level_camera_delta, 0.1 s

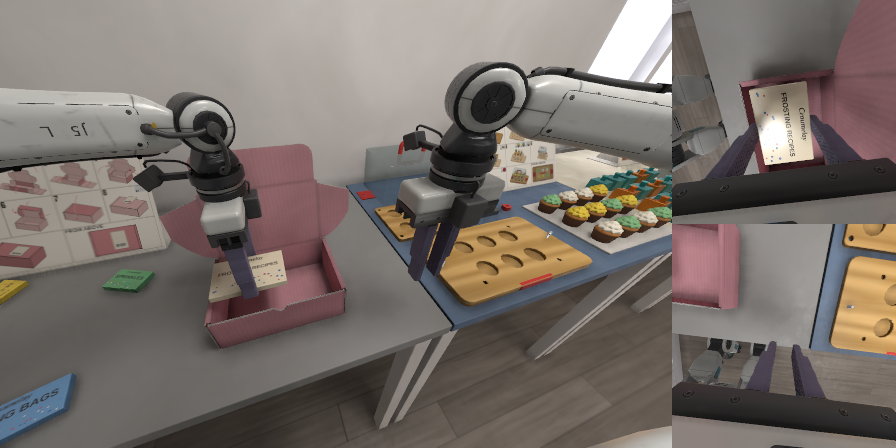R 153 292 264, 1 100 -1, 96 0 29, 26. L -162 321 284, 0 100 -1, -31 1 95, 84. Base. Camera 440, 0 60 80, 100 0 0

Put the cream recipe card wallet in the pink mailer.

R500500500500500500500 L540503517501501499488 B500500500
